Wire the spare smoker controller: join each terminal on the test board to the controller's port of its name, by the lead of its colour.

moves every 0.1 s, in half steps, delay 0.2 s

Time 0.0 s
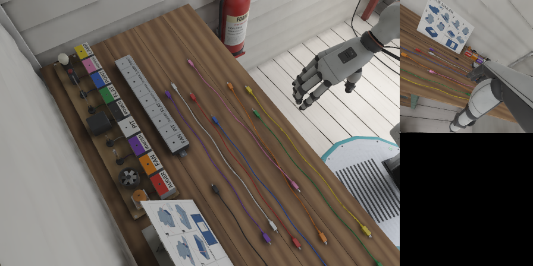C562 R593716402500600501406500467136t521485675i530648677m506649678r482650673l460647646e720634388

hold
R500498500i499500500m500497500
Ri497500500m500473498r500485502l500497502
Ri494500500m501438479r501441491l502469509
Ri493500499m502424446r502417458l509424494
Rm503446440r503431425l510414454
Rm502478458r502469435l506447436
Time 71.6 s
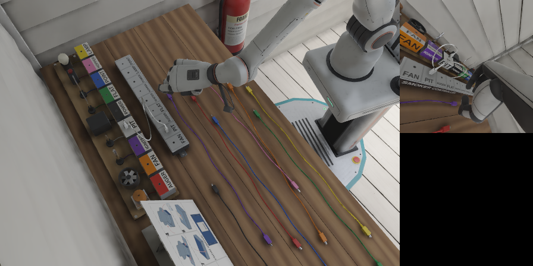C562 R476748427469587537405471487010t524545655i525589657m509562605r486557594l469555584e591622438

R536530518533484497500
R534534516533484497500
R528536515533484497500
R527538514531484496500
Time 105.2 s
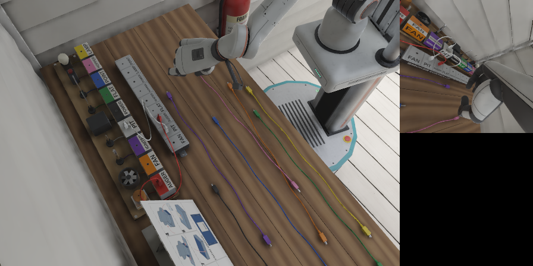C562 R486731434491591541401494491012t524543655i525591656m509562605r486557594l470556584e597618466

R526508495
R554516489503496502500t501507498i501493498m500500497r500500497l500500498
R578526480505494503500t500501499i500498499m499500500r500500499l500500501
R593532475511488505500t500506498i501494498m500500498r500500497l500500498
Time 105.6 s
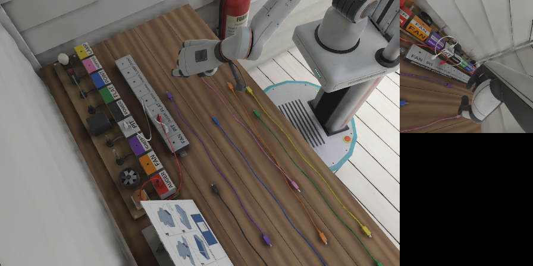C562 R492733433490590542401493490009t525545654i525589656m509562604r486557593l470556584e599617467

R600534475517482506500t499498501i499501501m500500502r500500501l500500501
R601536473519480507500t500501500i500498500m500501500r500500501
R603536474519480507500t500497502i500502502m500500502r500500502
R600538475519482507500
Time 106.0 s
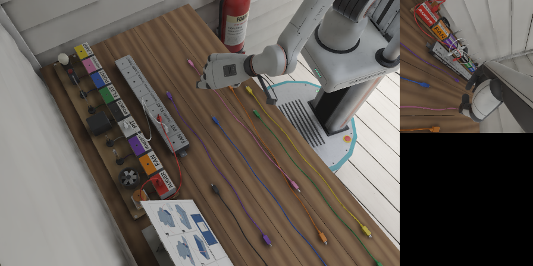C562 R515741426477583550404489475005t525547654i525586656m509562604r486557593l469556584e607616464

R600540475519482507500
R597546475520482505500
R594552478520482505500
R583558480518482504500
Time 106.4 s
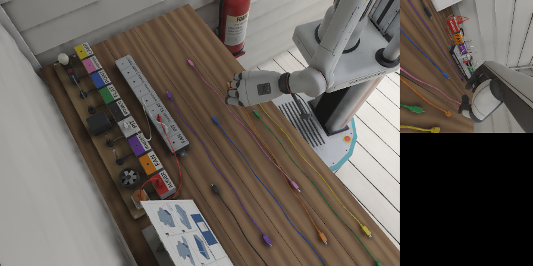C562 R536750420464573558409487460007t525546655i525587657m509561605r486557594l469556584e611618456

R569558484517484503500
R547552489511490502500
R529542494506494501500
R515528498
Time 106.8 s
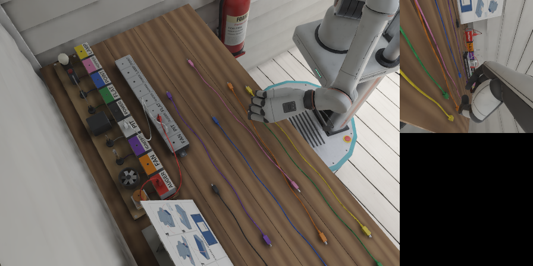C562 R548760417455566560415488449007t525546655i525587657m509561605r486557594l469556584e615624441

R507514500
R503504502
hold
hold
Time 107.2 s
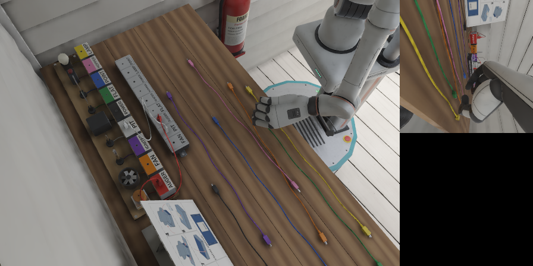C562 R551764416454565561415489448007t525546655i525587657m509561605r486557594l469556584e615627437

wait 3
R500500500
hold
R499500502
hold
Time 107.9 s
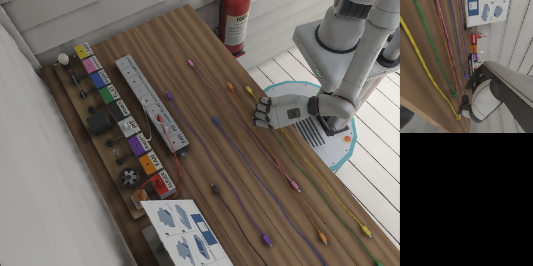C562 R550764416455565561415489449007t525546655i525587657m509561605r486557594l469556584e615627436

hold
R495510509
R488522516500498500500
R485532521
R486534522498498499500
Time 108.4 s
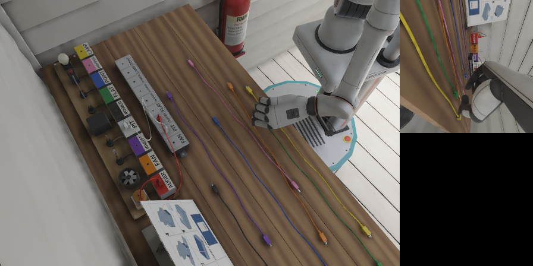C562 R549768418454565561415489448007t525546655i525587657m509561605r486557594l469556584e614628435

R490532517498498499500
R495524509
R498516503500498500500
R499508502
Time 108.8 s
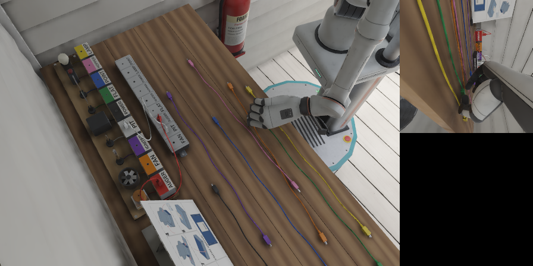C562 R547774421454565560416489447007t523546654i525587657m509561605r486557594l469556584e611633431

hold
R498504503
R498504503499500502500t503499501
Rt504499501
hold
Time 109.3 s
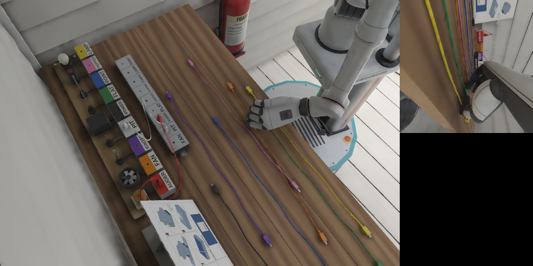C562 R547775420454565560416489446007t522546654i525587657m509561605r486557594l469556584e610633430

Rt504502502i500497500
Rt503504502i500495500
Rt502504501i500494500
Ri500494500
Rt503503500i501494499
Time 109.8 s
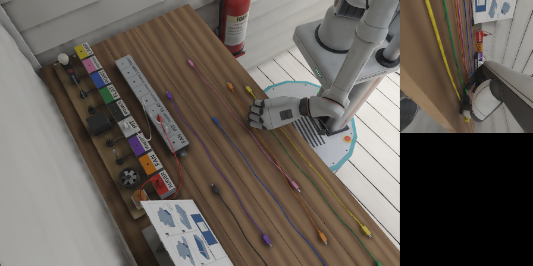C562 R547775420453565560416489446003t522548654i525584657m509561605r486557594l469556584e611633430

R500504504i501494499
Rt502504500i501494499
Rt502499500i500499499
Rt502502499i501496498m500501499r500500499l501500499
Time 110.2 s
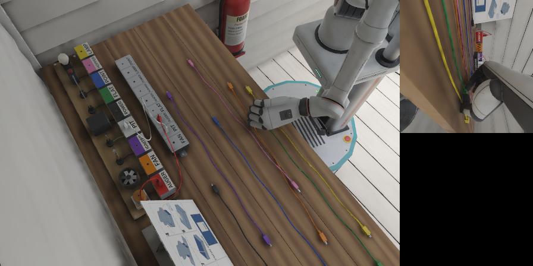C562 R546774420453565559416489446000t523550654i526581658m509561605r486557594l469556584e610633430

Rt502503499i501495498m500499495r500500496l501501496
Rm500499495
R502498504i501495498m500500495r500500496l501501496
R501490506m500500495r500500496l501501497
R500476504m500500496r500500496l500501497
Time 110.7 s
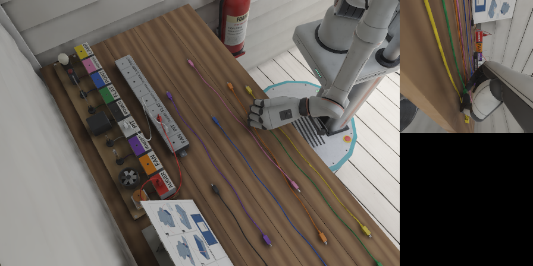C562 R546774420453565559416489446000t523551654i526580657m509561600r486557590l470556581e611633430

R501468503t501502499i500497499m500500496r500501496l500500497
R502472501m500502498l500500498
R500482500m500501500r499502499
Rl500500501
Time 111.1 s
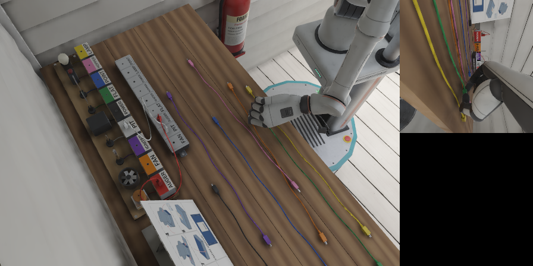C562 R547769421453565559416489446000t524550654i526579657m509562595r486557585l470557576e612629435

Rr500501501
hold
hold
R498486503498500499500t501505498i501495497m500500501r500500501l501500501
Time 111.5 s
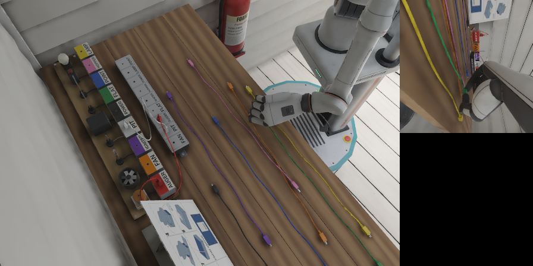C562 R547768421453565560416489447000t524550654i526580657m509562595r486559585l469557577e612628435

R495472504494502499500t501509496i502491495m500501500r499500499l501500500
R486454503485508498500t501512495i502488494m500501497r499501497l501501498
R476440504476512497500r500501496l500501497
R465434507471514498500t502512495m500500496r500501496l500501497
